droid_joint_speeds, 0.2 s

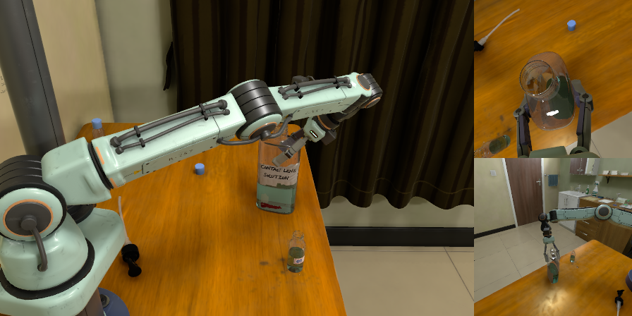R joints -35 76 36 37 -4 96 61, 250 404 891, -67 5 -74, 7 100 1, 48. Camera 316 -338 1350, -18 82 -54, 98 21 1

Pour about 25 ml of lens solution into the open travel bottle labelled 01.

[0.00, 0.00, 0.00, 0.00, 0.00, 0.00, 0.00, 0.58]
